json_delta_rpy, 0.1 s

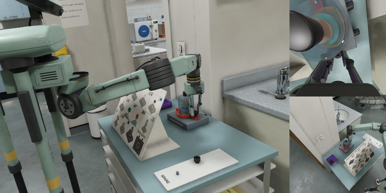R 754 110 87, 0 0 -100, 100 -9 0, 24. Base. Camera 370 -918 547, 13 94 -32, 98 -18 -12

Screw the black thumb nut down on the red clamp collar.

{"arm": {"position": {"x": 0.7, "y": 0.8, "z": -0.1}, "rotation": {"roll": 0.0, "pitch": 0.0, "yaw": 12.3}, "grip": 0.28}}
